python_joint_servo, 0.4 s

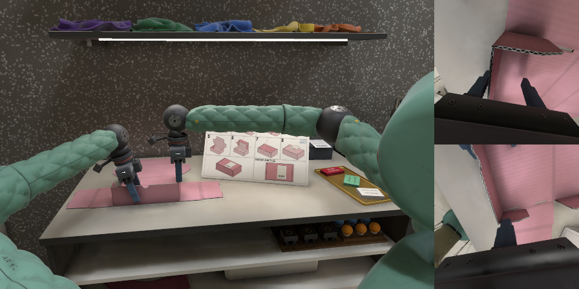R joints 103 19 -94 84 -77 91 -7, 833 61 84, -3 2 -100, 95 -31 -4, 0. L joints 97 40 -94 84 108 -85 -64, 882 196 34, -8 -24 -97, 95 -30 0, 65. Torso joints 463. Base. Camera -30 325 505, 86 -41 -32, -43 -90 0
right.servo_j([1.792, 0.327, -1.647, 1.464, -1.336, 1.580, -0.124])
right.gripper.move(0.000)
left.servo_j([1.700, 0.704, -1.633, 1.473, 1.892, -1.485, -1.119])
left.gripper.move(0.065)
torso.move(0.463)
base.move(0.000, 0.000, 0.000)

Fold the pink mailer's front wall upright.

right.servo_j([1.793, 0.317, -1.645, 1.417, -1.330, 1.597, -0.159])
right.gripper.move(0.017)
left.servo_j([1.665, 0.699, -1.638, 1.468, 1.870, -1.456, -1.124])
